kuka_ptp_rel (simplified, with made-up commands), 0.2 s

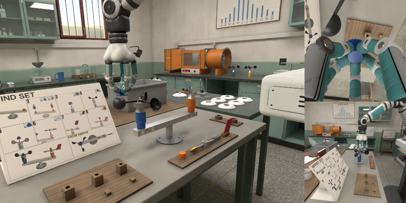R joints -28 35 87 0 57 -112, 590 284 274, 0 0 -100, -77 64 0, 18, tips 0 -18 146, 17 -6 145, 10 14 146, -10 14 145, -16 -5 146. Torso joints 796. Base. Camera -9 616 380, 77 -60 -22, -62 -79 -3

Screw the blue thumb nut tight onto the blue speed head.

PTP_REL {A1 3.58, A2 -1.70, A3 1.09, A4 -0.58, A5 0.88, A6 -22.11}
GRIP(3.8)
